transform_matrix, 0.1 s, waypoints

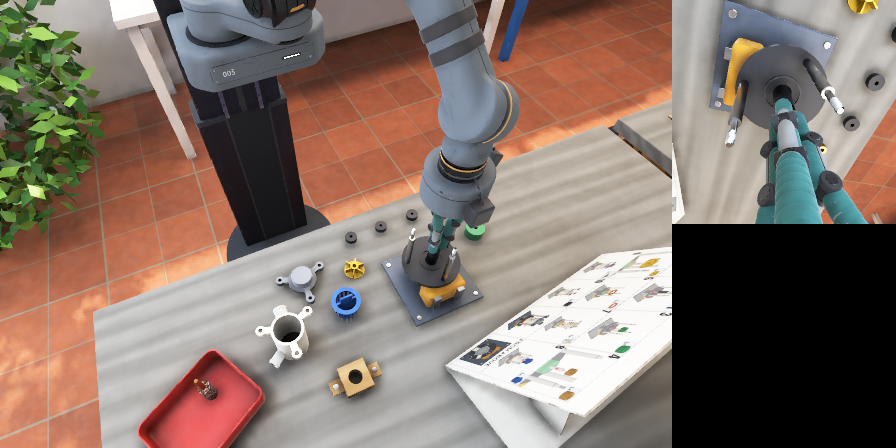R 591 212 961, 0 0 -100, -50 -86 0, 6. Base. Camera 894 -88 1581, -55 20 -81, 39 92 -4
matrix: 0.865 -0.502 -0.001 0.591 -0.502 -0.865 -0.005 0.212 0.001 0.005 -1.000 0.961; gripper: 0.006
base: 0.000 0.000 0.000

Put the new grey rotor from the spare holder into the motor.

matrix: 0.871 -0.491 -0.001 0.591 -0.491 -0.871 -0.003 0.212 0.000 0.003 -1.000 0.959; gripper: 0.000
base: 0.000 0.001 0.000
